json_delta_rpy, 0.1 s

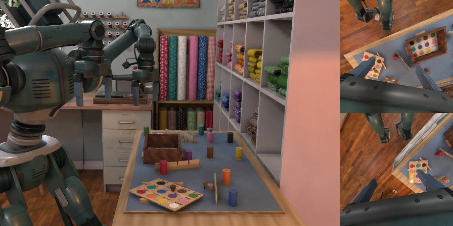R 350 -39 350, 0 0 -100, 0 100 0, 110. L 316 270 297, 0 0 -100, 0 100 0, 110. Base. Camera 1155 -843 560, -53 82 -22, 84 55 1

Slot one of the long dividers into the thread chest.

{"base": {"forward": 2.1, "left": 8.9, "turn_left": -1.9}}
